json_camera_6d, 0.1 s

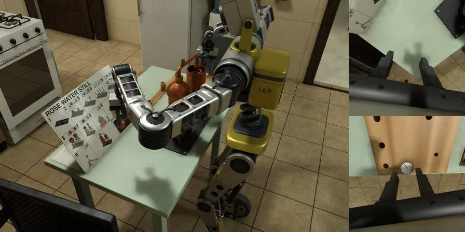R 183 -274 1704, 1 78 62, -97 -16 21, 36. L -172 23 1123, 0 79 62, 100 -4 5, 54. Base. Camera 945, 0 -78 -62
{"right": {"position": [0.183, -0.274, 1.704], "rotation": [-0.262, 0.604, -0.753, -0.965, -0.159, 0.207], "gripper": 0.036}, "left": {"position": [-0.172, 0.023, 1.123], "rotation": [-0.063, -0.618, 0.784, 0.998, -0.039, 0.049], "gripper": 0.054}, "base": [0.000, 0.000, 0.000]}

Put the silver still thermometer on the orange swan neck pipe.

{"right": {"position": [0.182, -0.267, 1.710], "rotation": [-0.263, 0.603, -0.753, -0.965, -0.160, 0.208], "gripper": 0.052}, "left": {"position": [-0.172, 0.023, 1.123], "rotation": [-0.063, -0.618, 0.783, 0.998, -0.040, 0.049], "gripper": 0.054}, "base": [0.000, 0.000, 0.000]}
